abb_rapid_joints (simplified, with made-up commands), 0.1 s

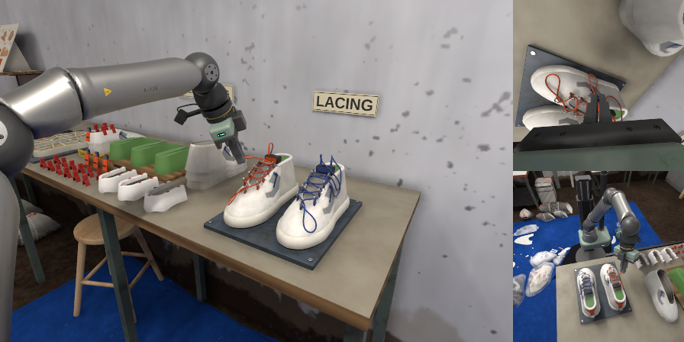R joints -53 29 -66 72 23 69 51, 636 80 136, 43 -10 -90, 78 55 31, 3. Torso joints 245. Base. Camera 69 -349 374, 77 52 -36, 56 -83 0
MoveAbsJ [-52.7,28.6,-65.7,71.9,23.1,68.9,50.6], v10, fine, tool0;
g_MoveTo 2.7;
Set_torso [245.2];
Set_base [0.0,0.0,0.0];

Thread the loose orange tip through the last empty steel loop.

MoveAbsJ [-52.0,33.6,-65.1,65.1,28.4,75.4,68.5], v300, fine, tool0;
g_MoveTo 0.3;
